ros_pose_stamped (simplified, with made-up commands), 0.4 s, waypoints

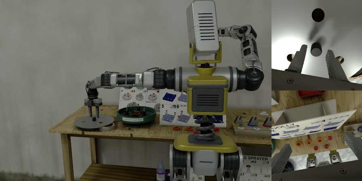R 478 -42 382, 1 0 -100, 0 -100 0, 110. L 333 689 66, 0 0 -100, -22 -98 0, 40. Base. Camera -1278 116 594, 96 17 -21, 17 -99 -3
right_pose: {position: {x: 0.4781, y: -0.0418, z: 0.3819}, orientation: {x: -1.000, y: 0.000, z: -0.004, w: 0.001}}
right_gripper: {position: 0.1100}
left_pose: {position: {x: 0.3332, y: 0.6887, z: 0.0656}, orientation: {x: -0.994, y: 0.109, z: -0.001, w: 0.002}}
left_gripper: {position: 0.0402}
base: {forward: 0.0000, left: 0.0000, turn_left: 0.000}

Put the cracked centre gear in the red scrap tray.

right_pose: {position: {x: 0.4782, y: -0.0419, z: 0.3820}, orientation: {x: -1.000, y: 0.000, z: -0.004, w: 0.001}}
left_pose: {position: {x: 0.3330, y: 0.6884, z: 0.1310}, orientation: {x: -0.994, y: 0.108, z: 0.000, w: 0.002}}
